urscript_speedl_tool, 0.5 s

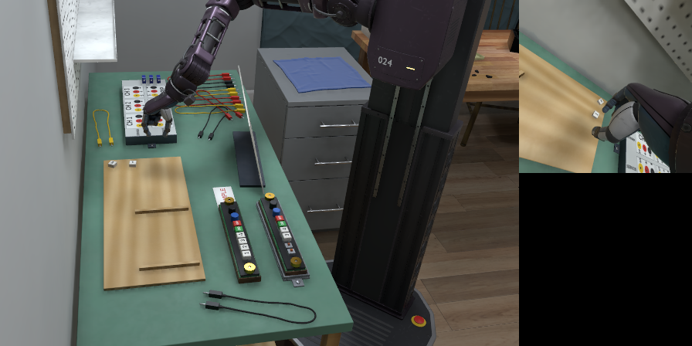R -215 765 1349, 0 100 0, -100 0 -5, 17, tips 13 19 105, 13 60 105, 5 37 62, -9 34 55, -18 33 50. Base. Camera 896, 4 54 84, 100 -7 0

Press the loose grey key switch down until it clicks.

speedl(in_tool([-0.022, 0.095, 0.034, -0.01, 0.01, 0.23]), a=5)
rq_move(201)
set_thumb([0.000, 0.000, 0.000])
set_index([0.000, 0.000, 0.000])
set_middle([0.000, 0.000, 0.000])
set_ring([0.000, 0.000, 0.000])
set_little([0.000, 0.000, 0.000])
set_base([0.000, 0.000, 0.000])
